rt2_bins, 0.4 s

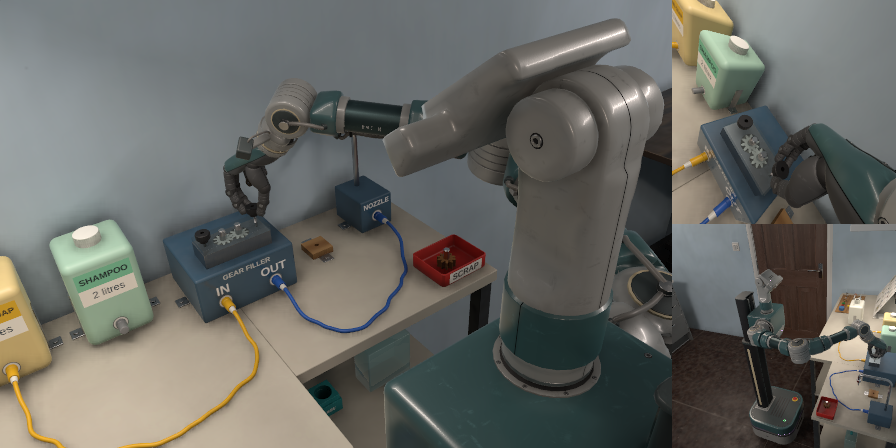R 704 -34 965, 0 0 -100, 90 43 0, 18, tips 15 28 124, 24 61 125, 6 61 125, -10 43 56, -22 42 51. Base. Camera -149 300 1491, 73 -43 -54, -55 -83 -7

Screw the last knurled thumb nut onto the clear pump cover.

0 128 128 127 128 128 128 247 128 128 128 128 128 128 128 128 128 128 128 128 128 128 128 128 128 128
